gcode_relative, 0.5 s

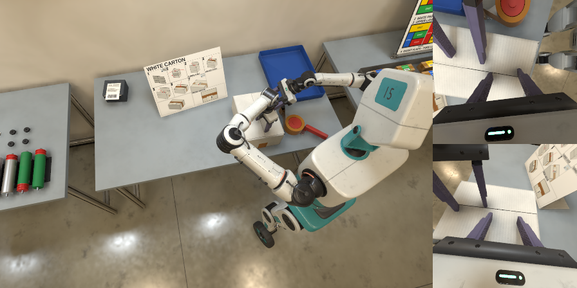R 519 -11 141, 26 67 -70, 93 -36 0, 70. L 434 61 137, 1 -8 -100, -100 3 -1, 70. Base. Camera 25 613 1264, 35 -23 -91, -53 -85 1

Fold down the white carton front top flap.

T1 G91 G1 X-54.2 Y-73.5 Z39.4 A-11.9 B11.0 C-13.6 S60.4
T2 G91 G1 X0.4 Y0.3 Z-1.5 A0.0 B0.0 C0.0 S69.6
